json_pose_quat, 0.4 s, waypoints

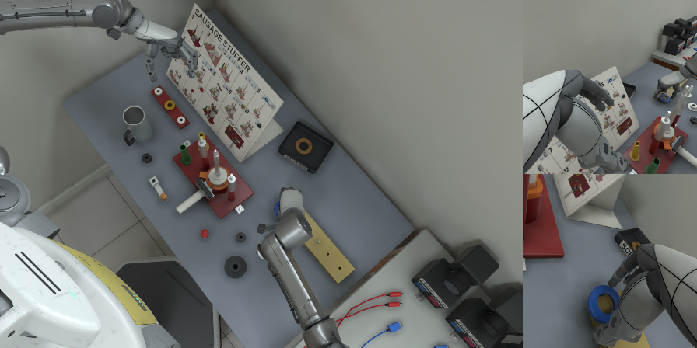R 576 -123 33, 1 0 -100, 82 57 1, 45, tips 11 6 134, 16 88 136, 7 48 71, -11 45 62. L 575 297 338, -29 -41 -87, -81 58 0, 79, tips 11 -3 134, 26 -99 136, 7 -99 135, -11 -43 71. Base. Camera 236 -211 1340, 27 15 -95, 65 -76 7
{"right": {"position": [0.576, -0.123, 0.033], "rotation": [0.004, 0.463, 0.887, 0.004], "gripper": 0.045, "thumb": [0.011, 0.006, 0.134], "index": [0.016, 0.088, 0.136], "middle": [0.007, 0.048, 0.071], "ring": [-0.011, 0.045, 0.062]}, "left": {"position": [0.575, 0.297, 0.338], "rotation": [0.231, 0.442, -0.859, 0.119], "gripper": 0.079, "thumb": [0.011, -0.003, 0.134], "index": [0.026, -0.099, 0.136], "middle": [0.007, -0.099, 0.135], "ring": [-0.011, -0.043, 0.071]}, "base": [0.000, 0.000, 0.000]}

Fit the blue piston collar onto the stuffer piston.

{"right": {"rotation": [-0.029, 0.463, 0.886, 0.018], "gripper": 0.044, "thumb": [0.012, 0.009, 0.134], "index": [0.016, 0.091, 0.136], "middle": [0.006, 0.047, 0.080], "ring": [-0.011, 0.044, 0.070]}, "left": {"thumb": [0.010, -0.003, 0.134], "middle": [0.007, -0.098, 0.135]}}
